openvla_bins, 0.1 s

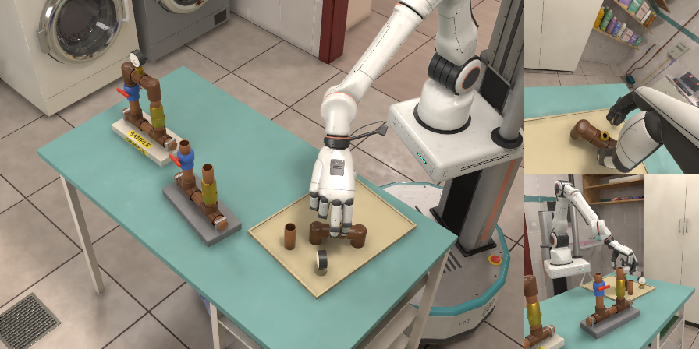R 198 110 1701, 0 70 71, -9 71 -70, 64, tips 21 24 177, 34 109 178, 8 109 178, -14 57 94, -30 56 85. Base. Camera 1397, 0 -70 -71

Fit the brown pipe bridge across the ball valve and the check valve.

128 133 133 127 127 127 102 128 127 128 128 129 128 128 130 128 128 128 128 128 128 128 128 128 128
